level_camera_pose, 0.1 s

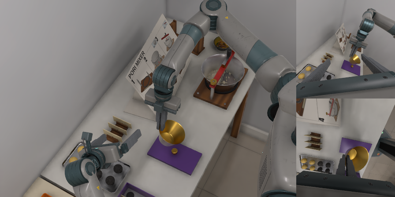R -19 1279 842, -8 98 -15, 90 0 -44, 5. L -156 1115 700, 35 52 78, 91 -39 -14, 128. Base. Camera 1448, -4 79 61, 100 5 0
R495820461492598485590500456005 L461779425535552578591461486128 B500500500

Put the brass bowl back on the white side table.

R489824447503598479581485443000
